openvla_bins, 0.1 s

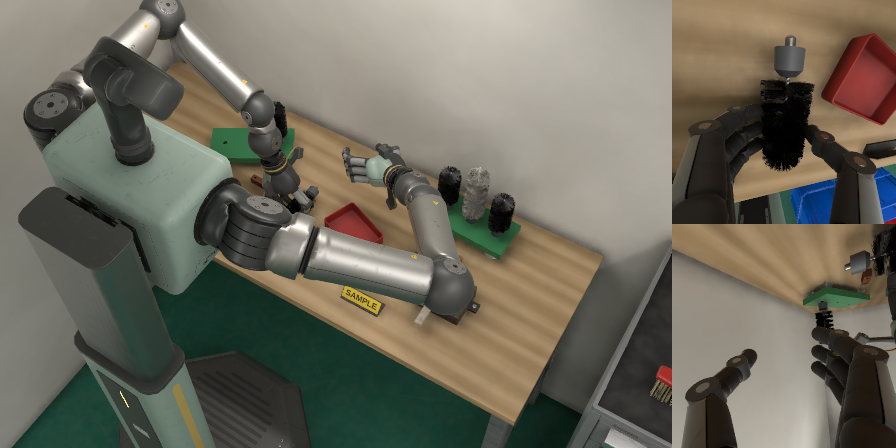R 70 -165 2001, -41 -39 82, -89 37 -26, 63, tips 0 -41 145, 23 40 146, 0 40 147, -23 40 146. L -102 -34 2056, 24 67 71, 79 28 -54, 46, tips 0 32 145, 23 -31 147, 0 -31 147, -23 -31 146. Base. Camera 1696, -3 -58 -81

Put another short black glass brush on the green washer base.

128 128 128 128 128 128 129 128 128 128 128 128 128 128 128 128 128 128 128 121 113 120 119 122 124 62 128 128 128 128 128 128 128 128 128 128 128 128 128 128 128
